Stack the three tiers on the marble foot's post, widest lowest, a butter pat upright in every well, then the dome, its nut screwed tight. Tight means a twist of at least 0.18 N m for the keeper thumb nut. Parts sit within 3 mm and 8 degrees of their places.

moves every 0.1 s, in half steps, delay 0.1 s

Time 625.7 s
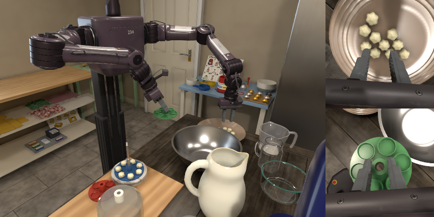C525 R507605473551585513524500403024e413529415 L587636499500600500400500493030e558531558

R562524591
R557542586
R549560576
R539578561e567544549
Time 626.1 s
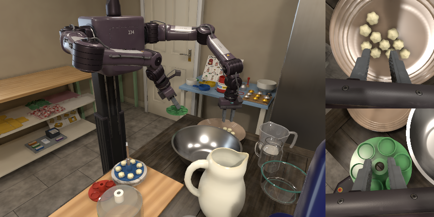C525 R522613493551585513524500403024e439534424 L587636499500600500400500493030e558531559

R530594544e548552545
R518604528
R508602515
R500582506
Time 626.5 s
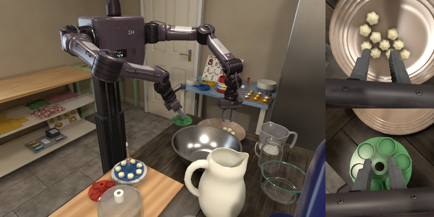C525 R528634502551585513524500403024e451546434 L587636499500600500400500493030e558531558

R496556499
R494528497
R494508497
hold
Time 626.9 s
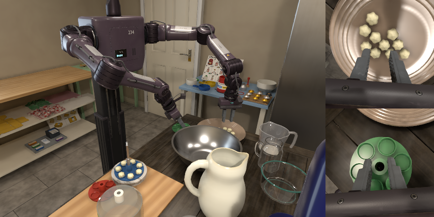C525 R529645503551585513524500403024e452553437 L587636499500600500400500493030e558531558

hold
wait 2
R497498497
R496498496
hold
